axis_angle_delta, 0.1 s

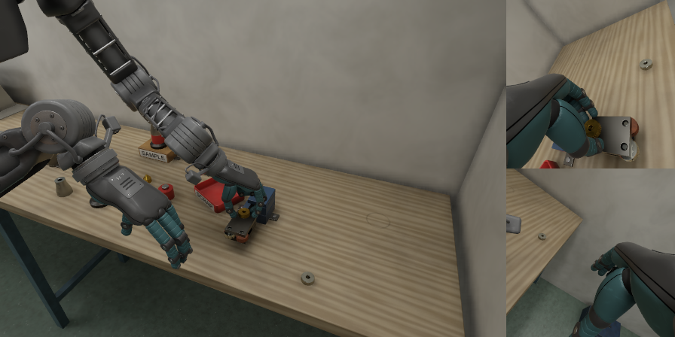R 459 -23 200, 0 0 -100, 100 0 0, 96, tips 15 -12 123, 21 106 124, 4 106 125, -13 107 122. L 505 218 81, 1 0 -100, -83 -56 0, 33, tips 15 -23 124, 24 -71 126, 6 -70 126, -10 -41 66. Base. Camera 763 -307 597, -34 76 -56, 92 40 -1

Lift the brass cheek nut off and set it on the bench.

right position: 0.0 0.0 0.0
left position: -0.3 0.1 0.0; rotation: 0.00 0.00 -1.00 32.0; gripper: 3.3; thumb: 0.0 0.0 0.0; index: 0.0 -0.1 0.0; middle: 0.0 0.0 0.0; ring: 0.0 0.0 0.0
base: 0.0 0.0 0.0
